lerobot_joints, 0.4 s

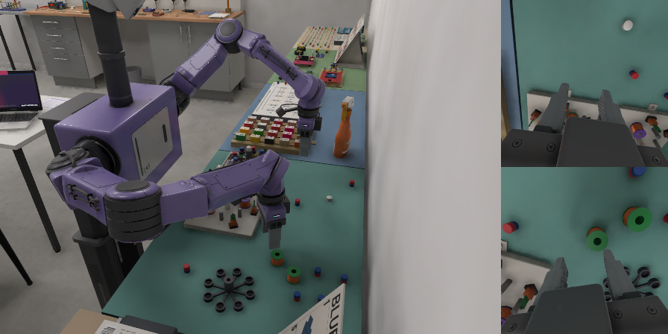R joints 106 35 71 101 -52 -92 61, 495 -103 77, 2 2 -100, 50 -87 -1, 52. L joints 143 34 28 96 -25 -79 51, 529 266 146, 0 0 -100, 0 -100 0, 44. Torso joints 786. Base. Camera 638 -798 732, -23 82 -53, 96 27 -1
{"right_j1.pos": 105.7, "right_j2.pos": 34.5, "right_j3.pos": 71.4, "right_j4.pos": 101.0, "right_j5.pos": -51.9, "right_j6.pos": -92.0, "right_j7.pos": 60.8, "right_grip.pos": 56, "left_j1.pos": 142.6, "left_j2.pos": 34.2, "left_j3.pos": 27.8, "left_j4.pos": 95.8, "left_j5.pos": -25.3, "left_j6.pos": -78.8, "left_j7.pos": 51.0, "left_grip.pos": 47, "t1.pos": 785.8, "forward.pos": 0.0, "left.pos": 0.0, "turn_left.pos": 0.0}

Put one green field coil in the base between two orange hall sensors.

{"right_j1.pos": 101.5, "right_j2.pos": 33.2, "right_j3.pos": 70.7, "right_j4.pos": 94.5, "right_j5.pos": -54.1, "right_j6.pos": -91.0, "right_j7.pos": 55.7, "right_grip.pos": 56, "left_j1.pos": 142.7, "left_j2.pos": 34.3, "left_j3.pos": 27.7, "left_j4.pos": 95.9, "left_j5.pos": -25.4, "left_j6.pos": -78.8, "left_j7.pos": 51.0, "left_grip.pos": 47, "t1.pos": 786.2, "forward.pos": 0.1, "left.pos": 0.0, "turn_left.pos": 0.0}
